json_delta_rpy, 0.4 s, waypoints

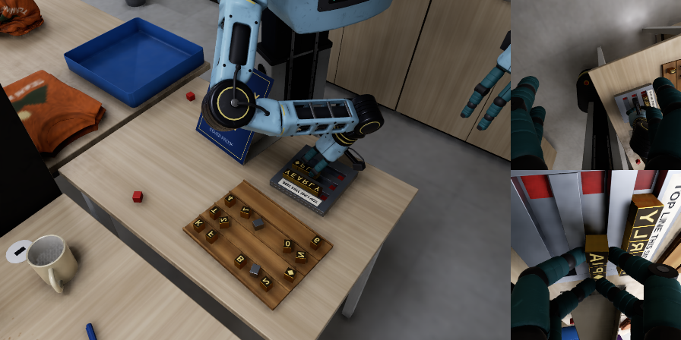R 246 -157 52, -34 -29 -90, 38 -91 15, 17, tips 19 -15 131, 19 18 131, -19 6 128, -19 -7 128. L 511 38 360, 0 0 -100, 0 -100 0, 112, tips 19 66 131, 19 -66 131, -19 -66 131, -19 66 131. Base. Camera 811 -626 836, -59 32 -75, 47 88 0

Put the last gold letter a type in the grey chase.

{"right": {"position": {"x": 0.7, "y": -3.7, "z": -5.8}, "rotation": {"roll": 7.4, "pitch": 3.0, "yaw": 0.2}, "grip": 0.01, "thumb": {"thumb_x": 0.0, "thumb_y": 8.6, "thumb_z": -3.0}, "index": {"index_x": 0.0, "index_y": -13.5, "index_z": -5.0}, "middle": {"middle_x": 0.0, "middle_y": -2.1, "middle_z": -1.0}, "ring": {"ring_x": 0.0, "ring_y": 2.2, "ring_z": -1.0}}, "left": {"position": {"x": 0.0, "y": -0.2, "z": 0.0}}, "base": {"forward": 0.0, "left": 0.1, "turn_left": 0.0}}
